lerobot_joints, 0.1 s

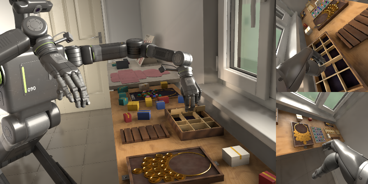R joints 103 40 -67 117 -112 101 -110, 486 -130 257, 0 0 -100, 100 0 0, 96, tips 15 -12 123, 21 106 124, 4 106 125, -13 107 122, -28 104 102. L joints 101 61 -101 73 110 -57 -38, 579 405 64, -8 12 -99, -73 67 14, 0, tips 15 -40 124, 24 -53 125, 6 -54 125, -10 -43 56, -22 -42 51. Torso joints 191. Base. Camera 1087 -566 466, -60 75 -28, 79 61 -8
{"right_j1.pos": 103.2, "right_j2.pos": 40.0, "right_j3.pos": -67.4, "right_j4.pos": 116.9, "right_j5.pos": -111.6, "right_j6.pos": 101.1, "right_j7.pos": -110.2, "right_grip.pos": 100, "right_thumb_x.pos": 14.9, "right_thumb_y.pos": -12.0, "right_thumb_z.pos": 123.1, "right_index_x.pos": 21.1, "right_index_y.pos": 105.6, "right_index_z.pos": 124.2, "right_middle_x.pos": 3.9, "right_middle_y.pos": 106.3, "right_middle_z.pos": 125.3, "right_ring_x.pos": -12.5, "right_ring_y.pos": 106.7, "right_ring_z.pos": 121.6, "right_little_x.pos": -28.2, "right_little_y.pos": 104.3, "right_little_z.pos": 102.2, "left_j1.pos": 101.0, "left_j2.pos": 61.2, "left_j3.pos": -101.0, "left_j4.pos": 72.8, "left_j5.pos": 109.5, "left_j6.pos": -56.5, "left_j7.pos": -38.1, "left_grip.pos": 0, "left_thumb_x.pos": 15.2, "left_thumb_y.pos": -39.6, "left_thumb_z.pos": 123.7, "left_index_x.pos": 24.4, "left_index_y.pos": -52.6, "left_index_z.pos": 125.4, "left_middle_x.pos": 6.0, "left_middle_y.pos": -53.9, "left_middle_z.pos": 125.1, "left_ring_x.pos": -10.5, "left_ring_y.pos": -42.9, "left_ring_z.pos": 55.9, "left_little_x.pos": -21.8, "left_little_y.pos": -41.6, "left_little_z.pos": 51.2, "t1.pos": 190.5, "forward.pos": 0.0, "left.pos": 0.0, "turn_left.pos": 0.0}

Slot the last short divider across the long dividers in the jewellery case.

{"right_j1.pos": 103.2, "right_j2.pos": 40.0, "right_j3.pos": -67.4, "right_j4.pos": 116.9, "right_j5.pos": -111.6, "right_j6.pos": 101.1, "right_j7.pos": -110.2, "right_grip.pos": 100, "right_thumb_x.pos": 14.9, "right_thumb_y.pos": -12.0, "right_thumb_z.pos": 123.1, "right_index_x.pos": 21.1, "right_index_y.pos": 105.6, "right_index_z.pos": 124.3, "right_middle_x.pos": 3.9, "right_middle_y.pos": 106.3, "right_middle_z.pos": 125.3, "right_ring_x.pos": -12.6, "right_ring_y.pos": 106.7, "right_ring_z.pos": 121.6, "right_little_x.pos": -28.2, "right_little_y.pos": 104.3, "right_little_z.pos": 102.2, "left_j1.pos": 100.7, "left_j2.pos": 61.9, "left_j3.pos": -101.2, "left_j4.pos": 74.3, "left_j5.pos": 108.6, "left_j6.pos": -55.1, "left_j7.pos": -37.6, "left_grip.pos": 0, "left_thumb_x.pos": 17.7, "left_thumb_y.pos": -59.7, "left_thumb_z.pos": 115.5, "left_index_x.pos": 20.7, "left_index_y.pos": -41.9, "left_index_z.pos": 120.8, "left_middle_x.pos": 5.8, "left_middle_y.pos": -44.5, "left_middle_z.pos": 120.4, "left_ring_x.pos": -10.7, "left_ring_y.pos": -43.2, "left_ring_z.pos": 55.4, "left_little_x.pos": -21.3, "left_little_y.pos": -41.5, "left_little_z.pos": 51.3, "t1.pos": 190.5, "forward.pos": 0.0, "left.pos": 0.0, "turn_left.pos": 0.0}
